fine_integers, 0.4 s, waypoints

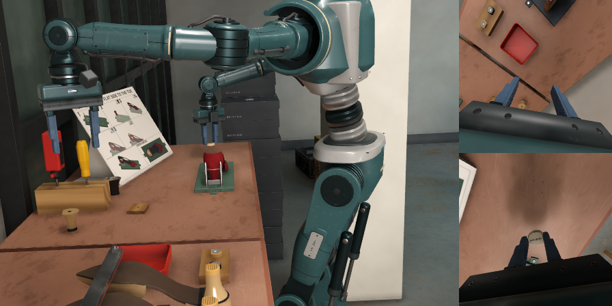R 535 -236 64, 2 2 -100, -56 -83 -3, 30. L 339 687 279, 1 0 -100, 60 80 1, 65. Base. Camera -373 1472 503, 42 -87 -25, -90 -42 -5
53494,-23608,6401,-29807,9112,-169,3038,33929,68726,27944,9943,29661,69,6484,0,0,0

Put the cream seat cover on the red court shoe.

46595,-11303,11004,-30305,2545,-155,2552,33904,68735,27955,9943,29658,69,6484,-3,0,1
